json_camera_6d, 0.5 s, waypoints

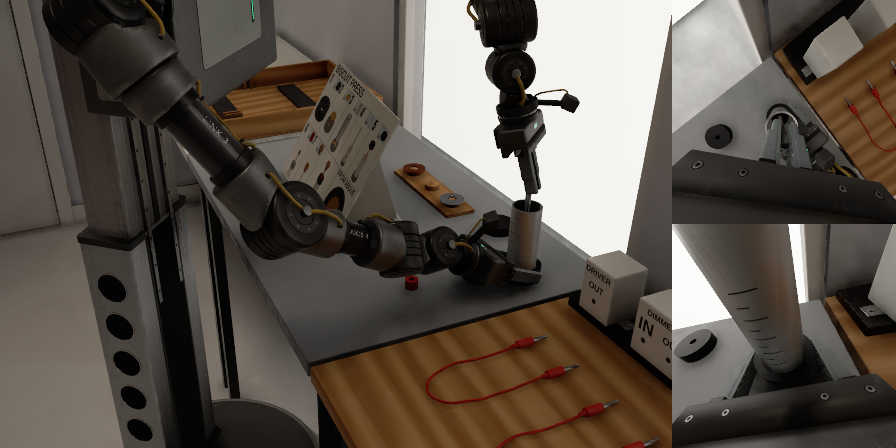R 341 79 1372, 84 16 53, 42 42 -80, 73. L 344 -68 1292, 27 90 34, -48 43 -77, 9. Base. Camera 748, -2 -88 -47
{"right": {"position": [0.341, 0.079, 1.372], "rotation": [0.348, -0.893, -0.285, 0.424, 0.421, -0.802], "gripper": 0.073}, "left": {"position": [0.344, -0.068, 1.292], "rotation": [0.837, -0.047, -0.545, -0.476, 0.430, -0.768], "gripper": 0.009}, "base": [0.000, 0.000, 0.000]}

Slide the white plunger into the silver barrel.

{"right": {"position": [0.341, 0.079, 1.372], "rotation": [0.348, -0.893, -0.285, 0.423, 0.420, -0.802], "gripper": 0.063}, "left": {"position": [0.343, -0.067, 1.293], "rotation": [0.837, -0.046, -0.545, -0.476, 0.430, -0.767], "gripper": 0.049}, "base": [0.000, 0.000, 0.000]}
